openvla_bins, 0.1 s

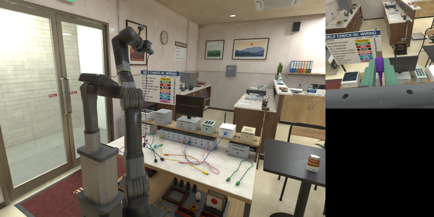R -78 -362 1149, 47 11 88, 86 14 -48, 14. Base. Camera 656, 2 -97 -24

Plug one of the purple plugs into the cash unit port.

138 129 124 128 129 128 0 128 128 128
